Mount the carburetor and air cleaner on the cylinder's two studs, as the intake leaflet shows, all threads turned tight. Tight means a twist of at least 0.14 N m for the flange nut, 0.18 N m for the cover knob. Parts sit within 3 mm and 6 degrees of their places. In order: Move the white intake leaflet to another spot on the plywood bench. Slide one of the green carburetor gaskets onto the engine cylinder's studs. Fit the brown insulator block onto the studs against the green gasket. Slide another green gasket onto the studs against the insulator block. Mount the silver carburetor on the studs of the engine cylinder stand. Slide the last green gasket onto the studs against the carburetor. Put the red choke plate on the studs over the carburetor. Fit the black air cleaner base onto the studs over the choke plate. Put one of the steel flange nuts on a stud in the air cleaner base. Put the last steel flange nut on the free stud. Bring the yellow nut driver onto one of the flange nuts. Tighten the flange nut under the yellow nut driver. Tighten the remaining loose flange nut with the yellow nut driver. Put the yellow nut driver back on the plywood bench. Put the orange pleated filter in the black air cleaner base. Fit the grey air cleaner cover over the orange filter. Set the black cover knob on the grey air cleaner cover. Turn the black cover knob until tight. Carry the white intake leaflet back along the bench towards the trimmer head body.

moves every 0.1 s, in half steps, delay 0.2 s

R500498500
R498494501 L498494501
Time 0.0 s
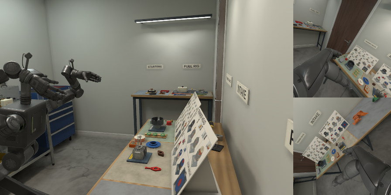C511 R392538510559536572558544431096t515488623i521606624m504606625r487607622l472604602e291546453 L404541631569545443434508426096t515512623i521394624m504394625r487393622l472396602e345574698

R497486499e497488499 L497484499e508496493
R496472500e496474497 L496470500e510486490
R496458500499500498500e494458497 L496458500499500498500e509476488
R496450500e493448499 L496450500e507468487
R496440502e492440502 L496442500e509462484
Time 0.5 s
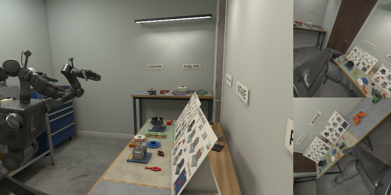C511 R391533510559536572558544431096t515488623i521606624m504606625r487607622l472604602e290541453 L403536631569544443434509426096t515512623i521394624m504394625r487393622l472396602e347571696

R498442501e493440504 L500442500e506458485
R500448500e493442504 L501448502e501460490
R503454501e492446502 L503452501e500462491
R503456501e494448501 L501458502e498464492
R503456501e494448501 L503456501e500464491
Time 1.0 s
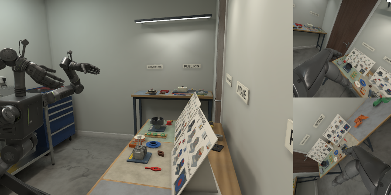C511 R391521510559535572558543431096t515488623i521606624m504606625r487607622l472604602e289528453 L402523631570544443434509426096t515512623i521394624m504394625r487393622l472396602e348562693

R502456499e494448501 L503456501e499464494
R503456501e494448501 L502456499e499462494
R503456501e496448500 L503456501e499462494
R503452501e496448502 L503454501e501462493
R503454501e496450502 L503456501e502462492
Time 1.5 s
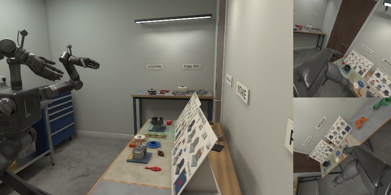C511 R391509510559535572558543431096t515488623i521606624m504606625r487607622l472604602e288515454 L403512631570544443434509425096t515512623i521394624m504394625r487393622l472396602e348553691

R503458501e497452499 L503458501e502464492
R503456501e497450499 L503456501e502462492
R503454501e497448499 L503454501e502462492
R503452501e498446501 L503454501e506460490
R503454501501500502500e498446501 L503454501e508462489
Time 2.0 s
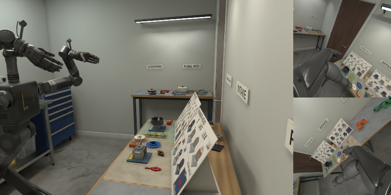C511 R391500510559535572558543431096t515488623i521606624m504606625r487607622l472604602e287503454 L403502631570544443434509425096t515512623i521394624m504394625r487393622l472396602e348544689

R503452501e500446500 L504452500501500502500e509462488
R504456500e500450500 L504458500e509464488
R503464501e501456497 L503464501e510472490
R503476501e501468497 L501476502e512486489
L501488502e512500489
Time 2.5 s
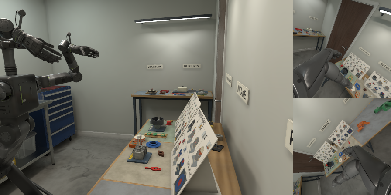C511 R392489510559536572558544431096t515488623i521606624m504606625r487607622l472604602e287491454 L403492631569545443434509426096t515512623i521394624m504394625r487393622l472396602e350536687

hold
hold
hold
hold
hold
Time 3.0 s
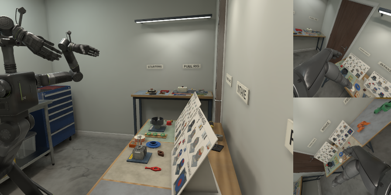C511 R392488510559536572558544431096t515488623i521606624m504606625r487607622l472604602e287490454 L403491631569545443434509426096t515512623i521394624m504394625r487393622l472396602e352536685

R510534497492494498500 L514526513505502509500e480506522
R518572492486490496500 L529558528510504518500e466516537
R526604488481484494500 L542582539513506525500e459530538
R528608489480482493500 L544588539515508524500
R530608488479482491500 L546588539515508524500
R529614486479482491500 L546592539518506524500
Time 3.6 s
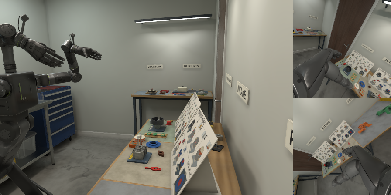C511 R395502508555540573564536432096t515488623i521606624m504606625r487607622l472604602e290497448 L408502636562555445431506428096t515512623i521394624m504394625r487393622l472396602e346540691

R527612487479482491500 L544590539518506524500
R526610488479482491500 L542588539518506524500
R527610487481482490500 L542586539517506523500
R527610487481482490500 L537576534516504521500
R527612487481480490500 L524550523
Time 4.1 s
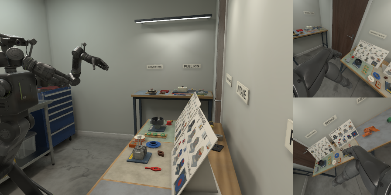C511 R402531505546550573577518439096t515488623i521606624m504606625r487607622l472604602e296512440 L419527646545575451426501433096t515512623i521394624m504394625r487393622l472396602e342547694

R526610488480480488500
R525606487482480487500
R521596488484482488500
R514562492
R505526497496496497500 L498498501
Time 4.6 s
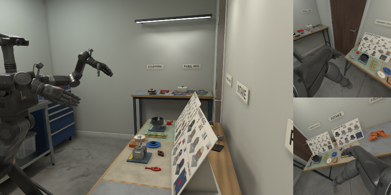C511 R408557502539557573587502451096t515488623i521606624m504606625r487607622l472604602e301528437 L423533649540579454425500434096t515512623i521394624m504394625r487393622l472396602e341549694

R500500500
hold
hold
hold
hold
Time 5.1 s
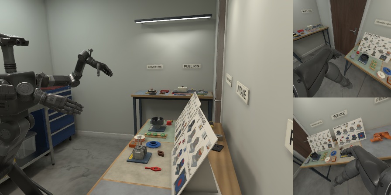C511 R409561501538557572588500453096t515488623i521606624m504606625r487607622l472604602e302530436 L422533649540579454425500434096t515512623i521394624m504394625r487393622l472396602e341549694

R498494501 L498496501
hold
hold
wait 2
Lr500502500
Li501500500m501500500r500520501l501508504
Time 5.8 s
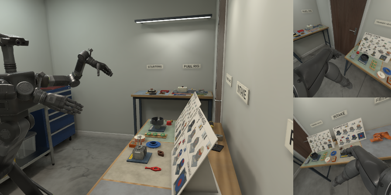C511 R409560501539557572588500453096t515488623i521606624m504606625r487607622l472604602e302530436 L422533649540579454425500434096t515512623i521394624m504394625r487393622l472396602e341549694

Li502500500r501552487l503537506
Lm502500500r502563458l507561486
Li502500500r502543447l507555457
Lr502515459l504528453
Lr501502485l501504471
Lr500500498l500499493
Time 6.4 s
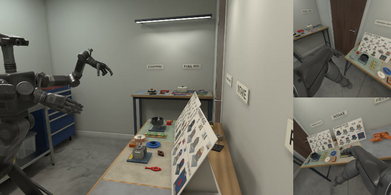C511 R409560501539557572588500453096t515488623i521606624m504606625r487607622l472604602e302530436 L422533649540579454425500434096t515512623i523395624m506394625r489460576l480461578e341549694

Lr500500498l501500498
Lr500499497l500500498 B502503497
Lr500500498l500500498 B507507493
L499500503501500502500r500500499 B512513487
Lr500500499 B517519482
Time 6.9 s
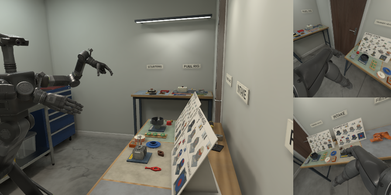C511 R409560501539557572588500452096t515488623i521606624m504606625r487607622l472604602e302530437 L423533648540579454425500434096t515512623i524395624m506394625r490460567l479461560e343549695

B522525476
B527529471
B531533466
B535537462
B539542458
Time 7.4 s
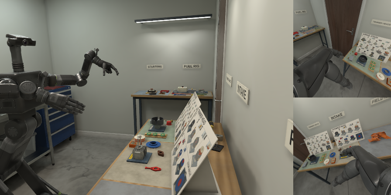C511 R413560504545557568583500445096t515488623i521606624m504606625r487607622l472604602e301530450 L441533650535580451419500441096t515512623i524395624m506394625r490460566l479461560e365548702

B543545455
B546548452
B549551449
B550552447
B552554445
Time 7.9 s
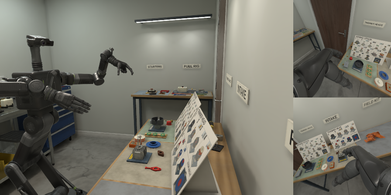C511 R422560508555557561574500433096t515488623i521606624m504606625r487607622l472604602e303530473 L470533648528580447411500454096t515512623i524395624m506394625r490460566l479461560e408548712

B553555443
B554555443
B554555443
B553555444
B551554445
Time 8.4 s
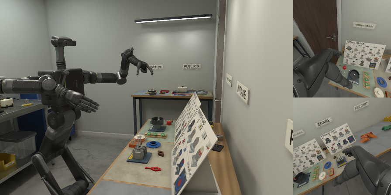C511 R434560511566557549560500420096t515488623i521606624m504606625r487607622l472604602e310530501 L508533639517580442404500472096t515512623i524395624m506394625r490460566l479461560e461548713

B550552447
B548549450
B545547452
B542544455
B538540459
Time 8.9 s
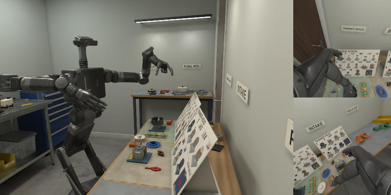C511 R446560512574557536543500410096t515488623i521606624m504606625r487607622l472604602e322530524 L543533623505580440400500490096t515512623i524395624m506394625r490460566l479461560e509548706

B534536464
B529532468
B525528472
B521523478
B516518483
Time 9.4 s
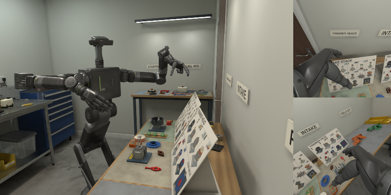C511 R454560511578557525531500405096t515488623i521606624m504606625r487607622l472604602e332530539 L566533608497580440400499504096t515512623i524395624m506394625r490460566l479461560e540548695

B511512488
B505506494
hold
hold
hold
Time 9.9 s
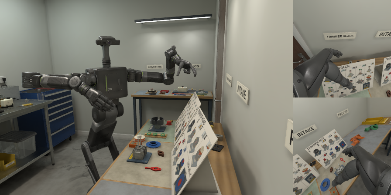C511 R457560510579558522526500404096t515488623i521606624m504606625r487607622l472604602e336530543 L573533602494580440400499509096t515512623i524395624m506394625r490460566l479461560e550548692

hold
hold
hold
hold
hold
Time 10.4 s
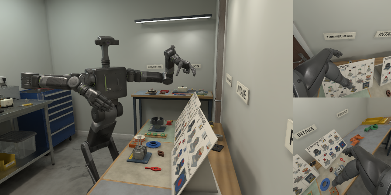C511 R456560510579557522527500404096t515488623i521606624m504606625r487607622l472604602e336530543 L572533602495580440400500508096t515512623i524395624m506394625r490460566l479461560e550548691

hold
L523522487507504512500t500497501i500506501m500503500
L547546474512508526500t500491501i500512501m500509500
L566566462517508534500t500488501i500514501m500512500
L567566461517508536500t500489500i500512500m500512500
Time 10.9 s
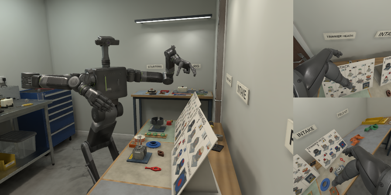C511 R456560510579557522527500404096t515488623i521606624m504606625r487607622l472604602e336530543 L574535601490581442401495510096t515511623i524398625m506395625r490460566l479461560e550549689

L567566461519508535500t500489500i500511500m500512500
L564564463518508533500t500487500i500511500m500512500
L559564463517506532500t500486500i500510500m500512500
L556562465516504530500t500489500i500505500m500510500
L537558468514502522500t500496500i500504500m500505500
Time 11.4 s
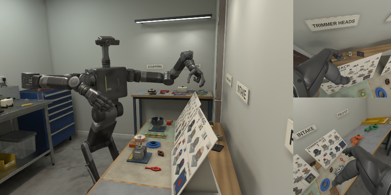C511 R457560510579557522526500404096t515488623i521606624m504606625r487607622l472604602e336530543 L589551592462582456407465514060t515492624i524418626m506415625r490460566l479461560e549546671

L515556473510502515500t500497500m500503500
L499540482507500508500t500497500i500504500m500502500l500500499
L497520495502500504500t500501500i500501500m500501500
Lt499500500i500499500
Lt500501500
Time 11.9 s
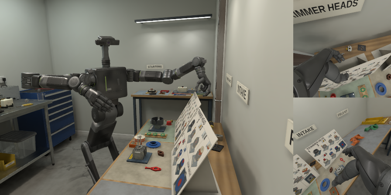C511 R456561510579557522526500404096t515488623i521606624m504606625r487607622l472604602e336530543 L594564585449578465414450512044t515483624i524424626m506423625r490460566l479461560e547543659

Lt500499500i500499500
hold
hold
L492506498
L483516494
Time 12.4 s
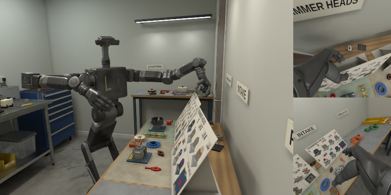C511 R456561510579557522527500404096t515488623i521606624m504606625r487607622l472604602e336530543 L594564585449578465414450512045t515483624i524423626m506423625r490460566l479461559e547543659

L476526490500502500500
L475528488
L475528488
L475528488
L480518493
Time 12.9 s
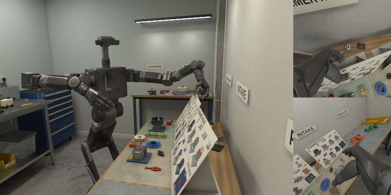C511 R456560510579557522527500404096t515488623i521606624m504606625r487607622l472604602e336530543 L590569583449579465414450513045t515483624i524423626m506423625r490460566l479461559e547549660

L489508497500502500500
hold
Lt500499500i500502500m500501500
Lt500493500i500508500m500507500
Lt500488500i500513500m500512500
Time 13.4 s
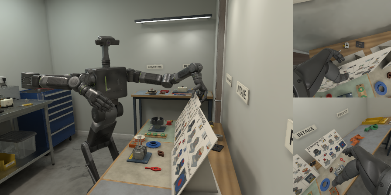C511 R456561510579557522527500404096t515488623i521606624m504606625r487607622l472604602e336530543 L587573581449579466414450513045t515483624i524423626m506423625r490460566l479461559e546551661

Lt500488500i500513500m500512500
Lt500491500i500507500m500505500
Lt500496500i500504500m500505500
Lt500500499i500502499m500501499
Lt501492497i499506498m500506498r500500499l500499499
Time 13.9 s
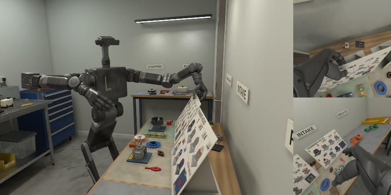C511 R456561510579557522527500404096t515488623i521606624m504606625r487607622l472604602e336530543 L587573581449579466414450513019t515470624i524437626m506435625r490460566l479461559e546551661

Lt501484495i498510497m500509497r500500497l501500497
Lt502476491i498513496m500512495l501500497
Lt504471486i497516494m499514493r500500497l501499497
Li498513494r500500497l501499498
Lt504474486i498515493m499511495l500500498
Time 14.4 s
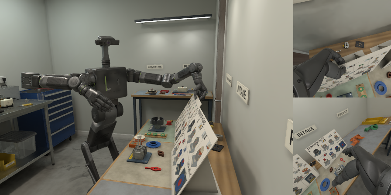C511 R456561510579557522527500404096t515488623i521606624m504606625r487607622l472604602e336530543 L587573581449579466415450514000t516459621i522446623m506446622r490460563l479461556e546551661

Lt504473486i498516493r500500497l500500498
Lt503477489i497514494m500509496l500500498
Lt501482493i496510496m501506498r500499497l500499498
Ll500499498
Lt502479491i498512495m501507497r500499498
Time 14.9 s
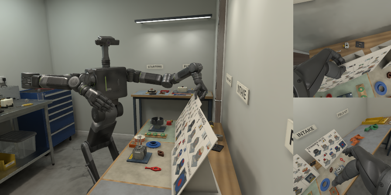C511 R456561510579557522527500404096t515488623i521606624m504606625r487607622l472604602e336530543 L587572581449579466414450513000t516459622i523447624m505446622r490460559l479460553e546551661

L495498503499500498500t503474486i498515493m499510494l500499499
L482492505499500494500t503472484i497517492m499512493r499499499l500499499
L468484508498500488500t503473485i496516492m499511494e505516538
L451474511496500480500t502478490i495515494m500510496r499499499e508518548
L439470513495500475500t501476488i494516493r500499499
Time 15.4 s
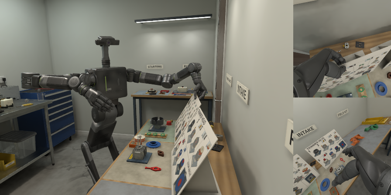C511 R457561510579557522527500404096t515488623i521606624m504606625r487607622l472604602e336530543 L585572581452580465413453513000t517458622i526447624m506446623r490458557l478458551e547553664

L433470514495500475500t501480491i496515494m499509496
L434472513495500475500i496514494m499508496r500499499
L438478511496502477500
L448474508497502481500
L469458506
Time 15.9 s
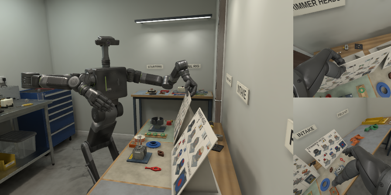C511 R456560510579557522527500404096t515488623i521606624m504606625r487607622l472604602e336530543 L571566584469587462405473515000t516459622i522447625m506446623r490457556l478458551e548556674

L489434506498500496500t503478490m500509496
L503406505496500497500t504475488i498516493m500511495
L508390510495500496500t504471485i498518491m499512493
L513380516489500492500t504470483i498519490m498513492
L517380523485500490500e506442506
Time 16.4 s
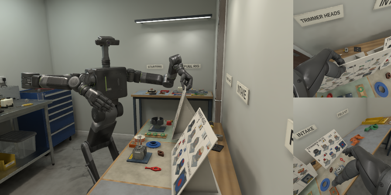C511 R456561510579557522526500404096t515488623i521606624m504606625r487607622l472604602e336530543 L568550585475588460403479515000t515459622i521447625m507447624r490457556l478458551e549550671

L520380528482498487500t505468482i498520490m500514492
L524380530482498485500t506468483
L523380529482498485500
L523382526482498487500
L521388525482496487500
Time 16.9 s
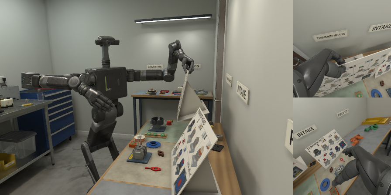C511 R456560510579557522527500404096t515488623i521606624m504606625r487607622l472604602e336530543 L573523589484584449402491516000t517459623i524447625m509447623r490457556l478458551e550537673

L517402523484496488500
L509438516
L502474508
L500496504497500499500
hold
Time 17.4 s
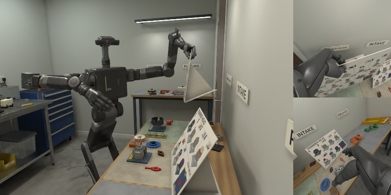C511 R456560510579557522527500404096t515488623i521606624m504606625r487607622l472604602e336530543 L577505593491580441401499515000t517459623i524447625m509447623r490457556l478458551e549529672

hold
L499496503
hold
hold
B502496498
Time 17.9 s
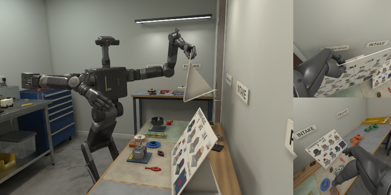C511 R456561510579557522527500404096t515488623i521606624m504606625r487607622l472604602e336530543 L577505593491580440401500515000t517459623i524447625m509447623r490457556l478458551e549530672

B505491496
B508485493
B511480491
B514474488
B517468485
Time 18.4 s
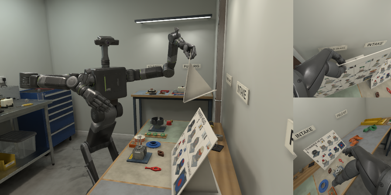C511 R453560505579557520525500403096t515488623i521606624m504606625r487607622l472604602e332530539 L575505585490580440401500517000t517459623i524447625m509447623r490457556l478458551e548530665

B520463483
B522458481
B524454479
B526449476
B528446475
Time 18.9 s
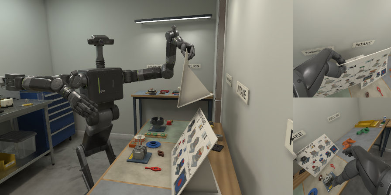C511 R437560482580557515519500402096t515488623i521606624m504606625r487607622l472604602e319530524 L564505555486580441403500523000t517459623i524447625m509447623r490457556l478458551e542530636

B530442473
B531439472
Lt504468482i494521489m496514493 B533437470
B534434470
B535432469
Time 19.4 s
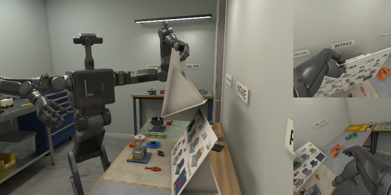C511 R411560450582557508509500400096t515488623i521606624m504606625r487607622l472604602e298530503 L544505510480580443405500532000t517459623i524447625m509447624r490457556l478458551e530530593

B535431468
B536430467
B536430467
B535431469
B535431468
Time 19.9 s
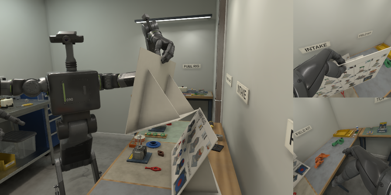C511 R376561415582557498498500400096t515488623i521606624m504606625r487607622l472604602e270530481 L515505460474580446410500543000t517459623i524447625m508448624r490457556l478458551e511530544

B534433469
B533435470
B532437471
B531440473
B530443474
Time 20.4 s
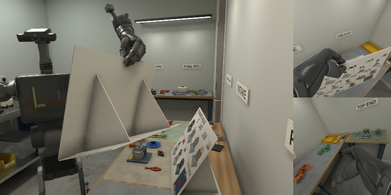C511 R338561386581557490487500401096t515488623i521606624m504606625r487607622l472604602e240530464 L481505415468580449415500552000t517459623i524447625m508447624r490457556l478458551e487530500

B528447476
B526450476
B523455479
B521460481
B519465484
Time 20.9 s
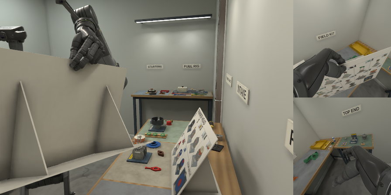C511 R307561365580557483478501402096t515488623i521606624m504606625r487607622l472604602e216530452 L452505382464580452420500559000t517459623i524447625m508447624r490457556l478458551e465530466

B516470486
B513476489
B510481491
B507487493
B504492496
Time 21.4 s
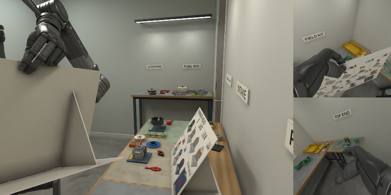C511 R289561356579557479474500403096t515488623i521606624m504606625r487607622l472604602e202530446 L435505366462580453422500563000t517459623i524447625m508447624r490457556l478458551e452530449

hold
hold
hold
hold
hold
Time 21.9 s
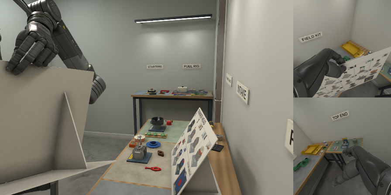C511 R287560355579557478473500404096t515488623i521606624m504606625r487607622l472604602e200530445 L433505364461580454423500564000t517459623i524447625m508448624r490457556l478458551e450530447

hold
hold
Lt505469483i494522489m497514492
hold
hold
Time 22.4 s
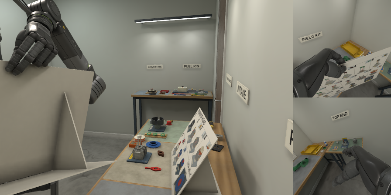C511 R286561355579557478473500404096t515488623i521606624m504606625r487607622l472604602e200530445 L432505364461580454423500564000t517459623i524447625m507448624r490457556l478458551e450530446

L511530508505492502500m500513493
L522566511513482502500
L530598513519474506500m502511493
L533602514522472506500
L533602514522472506500
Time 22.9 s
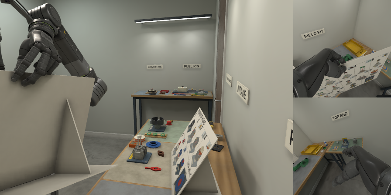C511 R286561355579557478473500404096t515488623i521606624m504606625r487607622l472604602e200530445 L436515365464582456417495556000t518459623i524447625m503448624r490457556l478458551e452535448

L533602514520472507500t503468483m497513493
L530604513520472507500e512538518
L530602513518472508500
L525596512516478507500
L519588510510484506500i494522488m502512493
